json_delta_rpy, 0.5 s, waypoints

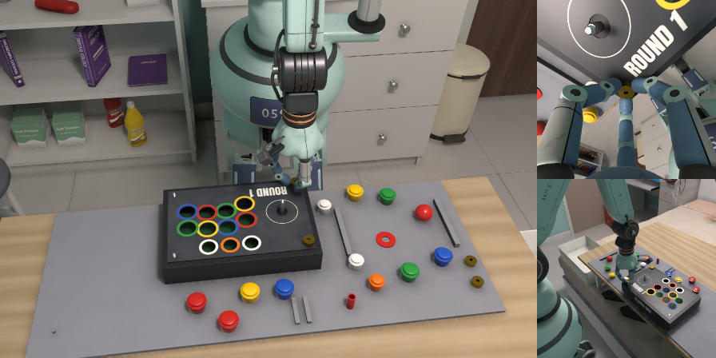R 324 8 857, 1 0 -100, -97 -26 -1, 15, tips 0 -16 146, 13 8 147, -14 7 146. Base. Camera 1059 -87 1583, -71 4 -70, 5 100 1

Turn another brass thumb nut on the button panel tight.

{"arm": {"position": {"x": 0.2, "y": 0.7, "z": 0.5}, "rotation": {"roll": -0.3, "pitch": 0.0, "yaw": 34.8}, "grip": 0.18, "thumb": {"thumb_x": 0.0, "thumb_y": -6.1, "thumb_z": 0.3}, "index": {"index_x": 5.5, "index_y": 2.6, "index_z": 0.5}, "middle": {"middle_x": -5.0, "middle_y": 3.3, "middle_z": 0.5}}}
